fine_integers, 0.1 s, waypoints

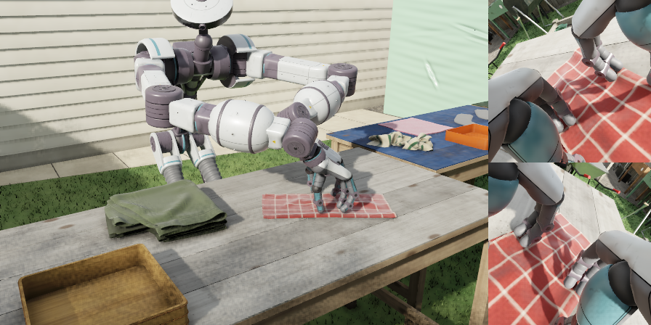R 926 19 833, 0 -2 -100, 28 96 -2, 44, tips 21 26 153, 30 90 154, 6 90 155. L 812 90 830, -1 -1 -100, -76 -65 2, 44, tips 21 -26 153, 30 -90 154, 6 -91 155. Base. Camera 1803 -798 1383, -81 48 -33, 52 86 -2
92639,1854,83268,4460,31085,-282,4429,2146,2552,15329,3012,9010,15441,568,9031,15453,81183,8999,82996,28375,-13085,-107,4411,2107,-2584,15339,3004,-9021,15445,576,-9051,15479,0,0,0

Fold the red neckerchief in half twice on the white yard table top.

92640,1858,82495,4316,31096,-426,4522,2180,2533,15309,3023,9097,15409,572,9077,15470,81135,8999,82222,28284,-13076,-217,4454,2118,-2569,15341,3008,-8998,15442,582,-9002,15466,37,12,-5
